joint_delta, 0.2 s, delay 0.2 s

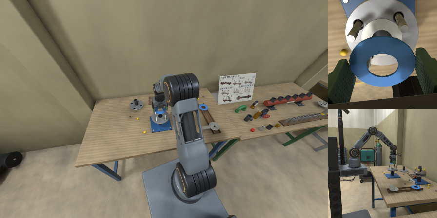R joints 4 34 98 0 49 7, 539 -32 1004, 0 0 -100, -18 -98 0, 85. Torso joints 583. Base. Head -21 48. Camera 14 139 1610, 63 -24 -74, -36 -93 0

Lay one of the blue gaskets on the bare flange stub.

R498512503502484500490 B500500500
